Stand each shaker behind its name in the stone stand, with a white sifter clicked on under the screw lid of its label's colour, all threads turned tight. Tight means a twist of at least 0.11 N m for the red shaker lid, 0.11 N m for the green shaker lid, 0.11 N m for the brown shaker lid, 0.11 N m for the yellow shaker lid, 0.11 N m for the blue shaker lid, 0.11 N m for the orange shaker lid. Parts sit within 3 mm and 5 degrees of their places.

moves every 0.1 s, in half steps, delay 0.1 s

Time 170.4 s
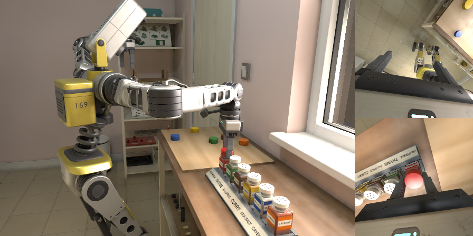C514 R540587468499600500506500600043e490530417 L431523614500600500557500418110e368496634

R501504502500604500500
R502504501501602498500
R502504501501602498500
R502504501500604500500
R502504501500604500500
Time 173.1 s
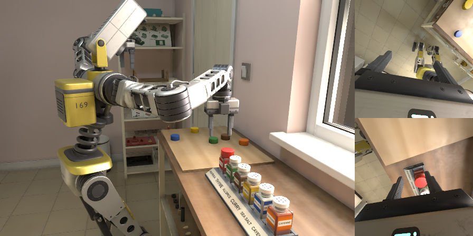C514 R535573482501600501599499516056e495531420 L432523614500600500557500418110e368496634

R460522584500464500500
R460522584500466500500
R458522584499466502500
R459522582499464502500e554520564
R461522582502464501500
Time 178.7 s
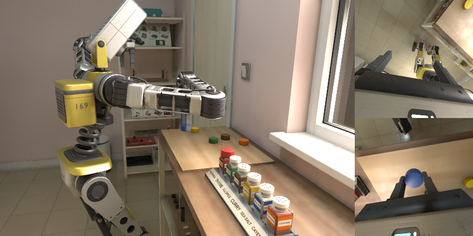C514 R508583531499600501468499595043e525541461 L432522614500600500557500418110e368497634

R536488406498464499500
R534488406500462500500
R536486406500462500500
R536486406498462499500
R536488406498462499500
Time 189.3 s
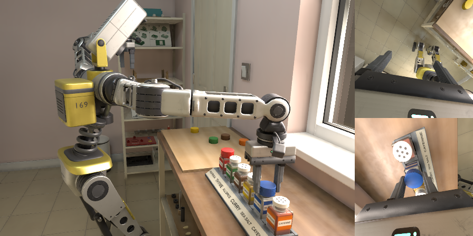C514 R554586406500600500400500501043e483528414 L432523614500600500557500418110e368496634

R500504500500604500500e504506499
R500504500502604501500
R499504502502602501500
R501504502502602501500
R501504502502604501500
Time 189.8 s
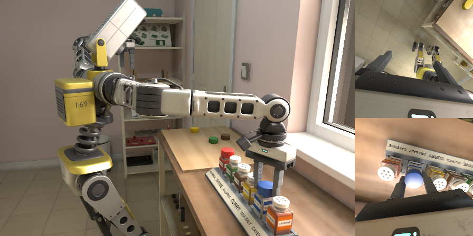C514 R554586406500600499446500584043e483528414 L432523614500600500557500418110e368496634

R501504502502604501500
R501504502502602501500e502504501
R501504502502602501500
R501504502502604499500
R501504502502604499500
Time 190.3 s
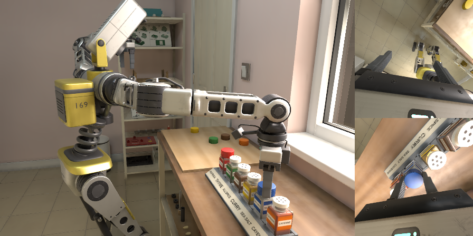C514 R554587406499600500541501591043e483528414 L431523614500600500557500418110e368496634

R501504502502604499500e496500499
R501504502501604498500
R501504502501602498500
R503504503502602499500e498500499
R504504501502604499500
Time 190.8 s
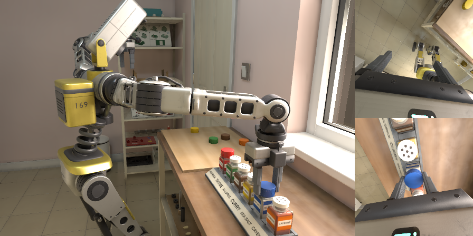C514 R554587406500600500599500515043e483526414 L431523614500600500557500418110e368496634

R504504501501604498500
R501504502501602498500
R502504501501602498500e501502498
R504504501501602498500
R504504501501570498500
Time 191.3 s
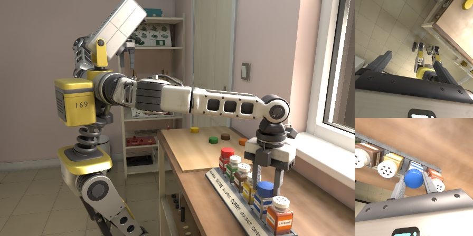C514 R554587406500600500567500426043e483526414 L431523614500600500557500418110e368496634

hold
R500504500500510500500
hold
hold
R500500500500500500500
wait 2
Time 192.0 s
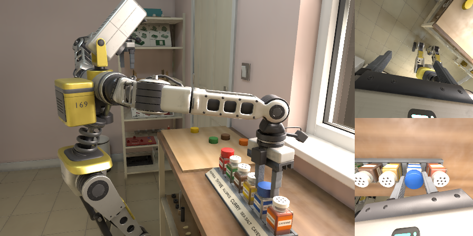C514 R554587406501600500543499410043e482526414 L432523614500600500557500418110e368496634

hold
R500500500500500500513
hold
hold
R500486500500504500500
R500466500
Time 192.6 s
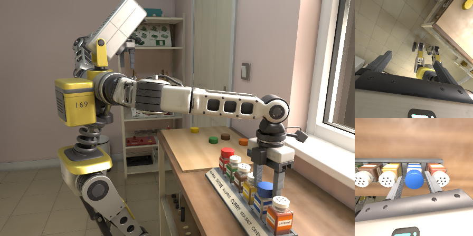C514 R554587406501600500543499410056e482526414 L432523614500600500557500418110e368496634

R498442506500500500500
R499424516502492501500
R500438542499482502500
R501472575499470502500
R503496595500464500500
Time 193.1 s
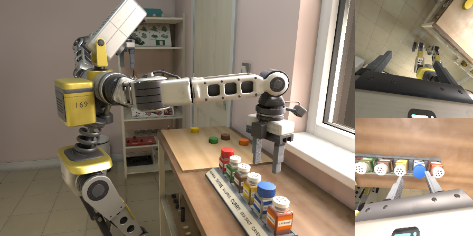C514 R554571413501600500550499414056e482524414 L432523614500600500557500418110e368496634

R502506599500462500500
R502510599502462501500e519512508
R502510599502462501500e526518510
R502508599500462500500
R502508599500462500500
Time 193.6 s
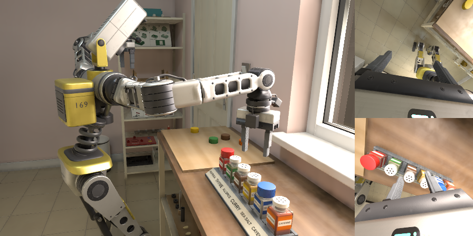C514 R555573440501600500578499438056e486527416 L432522614500600500557500418110e368496634

R500510598500462500500
R500510598502462501500
R502510599501464502500
R503510597500464500500
R501508596500462500500
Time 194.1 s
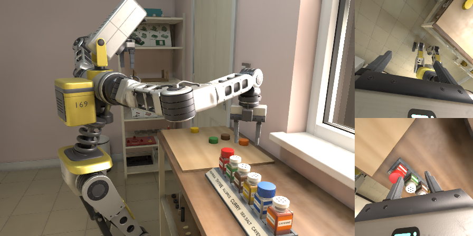C514 R556575468500600500595500469056e498532423 L432523614500600500557500418110e368496634

R500508598502462501500
R502510599502464501500
R503510597500464500500
R503508597500462500500
R502508599500462500500
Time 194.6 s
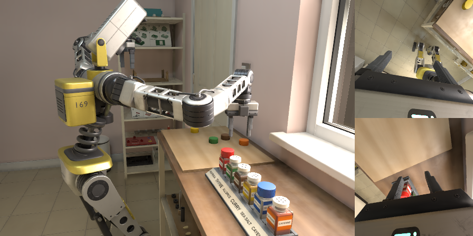C514 R556578495500600500600500505056e512540437 L432523614500600500557500418110e368496634

R500508598500462500500
R500508598501462498500
R501510596501464498500e530506576
R503510597500464500500
R502508599500462500500
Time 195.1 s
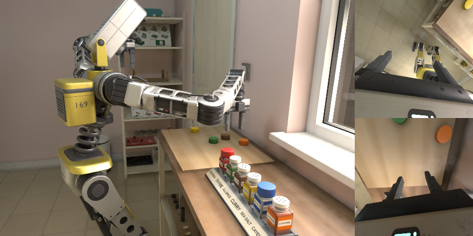C514 R557580522500600500591500541056e523544458 L432523614500600500557500418110e368496634

R502508599502462501500
R501508596502464501500
R501510596501464498500
R502510599501462498500
R502510599501462498500
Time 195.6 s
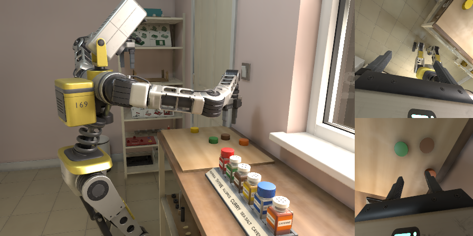C514 R557583550499600500571501571056e527544484 L432522614500600500557500418110e368496634

R500524584501468498500
R503544561502474499500
R502552536502484501500
R502550513
R501534502501500498500
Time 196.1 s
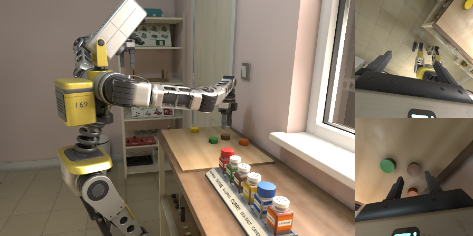C514 R558592567499600500551501586056e524545504 L432523614500600500557500418110e368496634

hold
hold
hold
R500504500
R498520499
R496536499
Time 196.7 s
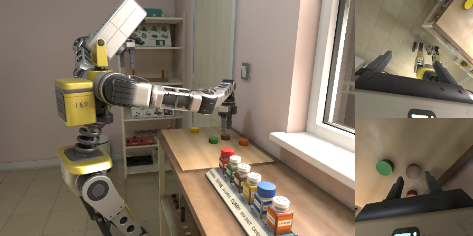C514 R558596567500600500552500586056e524547504 L432523614500600500557500418110e368496634

R498540499
R500534500
R500524500
R500514500
R500506500
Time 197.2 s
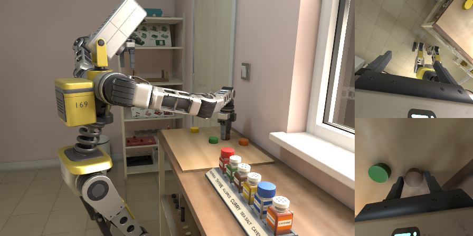C514 R557605567500600500552500586056e523551504 L432523614500600500557500418110e368496634

hold
hold
R500500500500500500460
R500500500500500500460
R500500500500500500460
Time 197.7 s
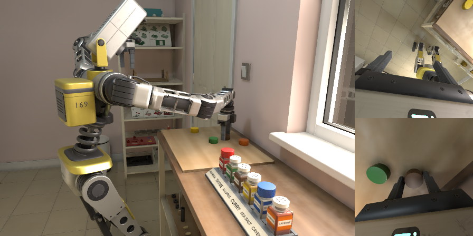C514 R557605567500600500552500586042e523551504 L432523614500600500557500418110e368496634

R500500500500500500490
R500500500500500500490
R500500500500500500490
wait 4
R500478494500498500500
R498458485500496500500
R497448462500484500500
R496452436499472502500
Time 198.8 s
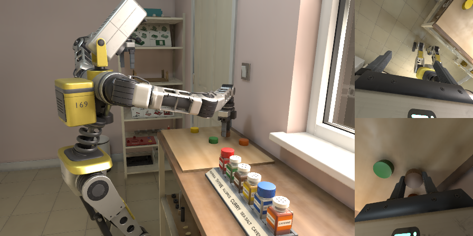C514 R557599564500600500549500587042e524550501 L432523614500600500557500418110e368496634

R495460419499466502500
R493466410499464502500
R494474408499462502500
R494478408499462502500
R492480408500464500500
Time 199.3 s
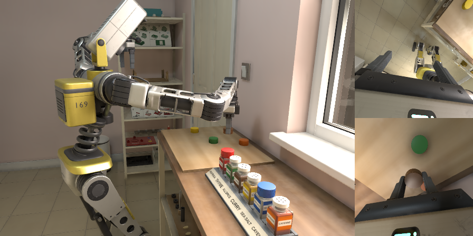C514 R555590541500600500517500599042e527547478 L432523614500600500557500418110e368496634

R492480406500464500500
R494480407499464502500
R494478408499464502500
R494478408500464500500
R494480407498464499500
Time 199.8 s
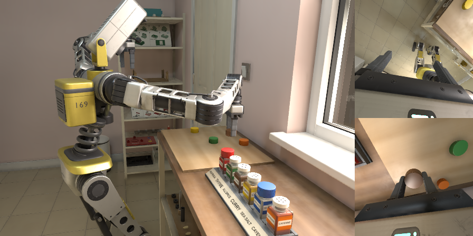C514 R553584515500600501482499598042e522543454 L432523614500600500557500418110e368496634

R494480408498464501500
R494480408499464502500
R494478408500464500500
R494478408500464500500
R494480408500464500500
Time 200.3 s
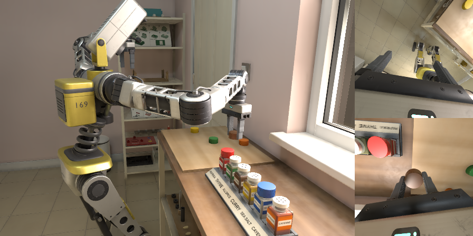C514 R551578489500600500449500586042e510538434 L432523614500600500557500418110e368496634

R494480408500464500500
R494478407500464500500
R492478406499464502500
R492480406498464501500
R494482408498464499500
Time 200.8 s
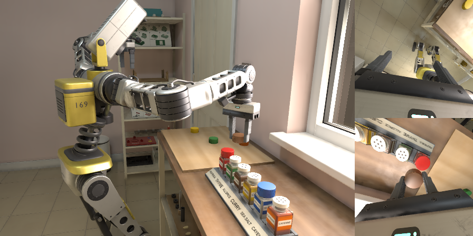C514 R549572463499600500423499564042e495531421 L432523614500600500557500418110e368496634

R494490407500464500500e450488473
R494502408500464500500
R494522421500466500500
R495540438498472499500
R498544464498484499500
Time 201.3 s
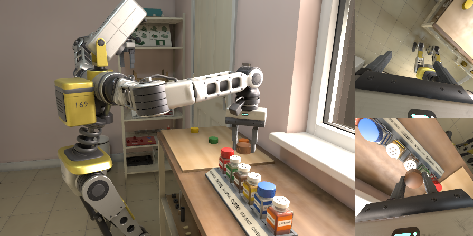C514 R547573440500600500406500535042e482527414 L432523614500600500557500418110e368496634

R500538487
R501522498
hold
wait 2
R499502502
R499504502
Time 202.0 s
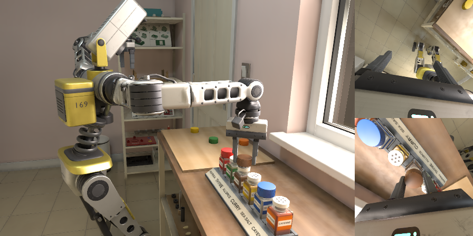C514 R547580437500600499405500531042e479526413 L432523614500600500557500418110e368496634

R500508500
R500510500
R500510500
R500510500
R500512500
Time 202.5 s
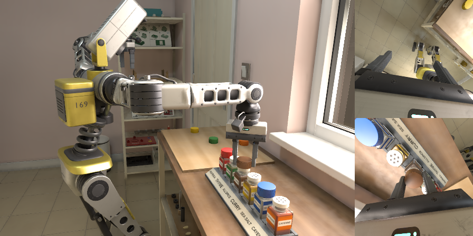C514 R547582437500600499405500531042e479526413 L432523614500600500557500418110e368496634

R500512500
R500510500
R500510500
R500510500
R500510500
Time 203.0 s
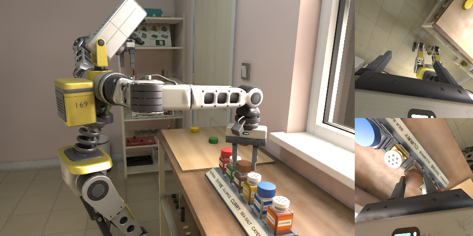C514 R547585437500600499405500531042e479526413 L432523614500600500557500418110e368496634

R500512500
R500518500
R500502500
hold
hold
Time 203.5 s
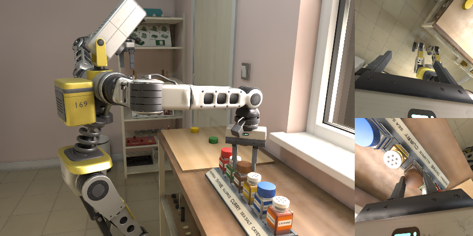C514 R547585437500600499405500531042e480526413 L431523614500600500557500418110e368496634

hold
hold
hold
R500502500500546500500
R500502500500592500500
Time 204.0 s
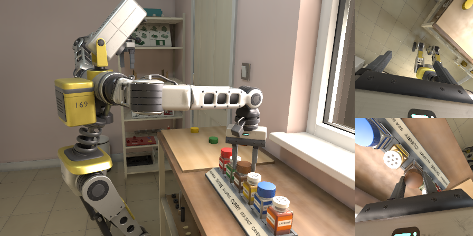C514 R547585437500600500407500536042e479526413 L432523614500600500557500418110e368496634

R500502500500608500500
R500502500500610500500e500500500
R500502500500610500500
R500502500500608500500
R500502500500608500500
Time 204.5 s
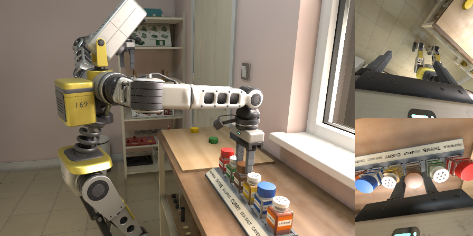C514 R547586437500600500482500598042e479525413 L432523614500600500557500418110e368496634

R500502500500608500500e502500501
R500502500500608500500
R499502502500608500500
R499502502500608500500e500502500
R500504500502608501500
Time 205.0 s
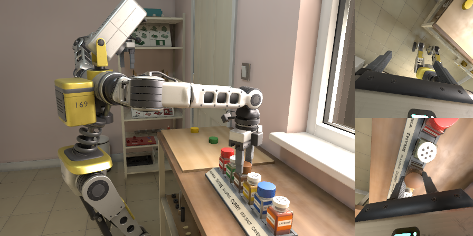C514 R547586437500600500576500565042e479524413 L432523614500600500557500418110e368496634

R500504500502610501500
R501504502500610500500
R501504502500608500500e502500501
R502504501502600501500
R500502500502562501500
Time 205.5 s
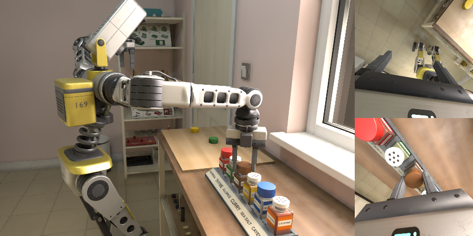C514 R547586437500600500595500468042e479523413 L432522614500600500557500418110e368496634

hold
R502502501500502500500
hold
R500502500500500500511
hold
hold
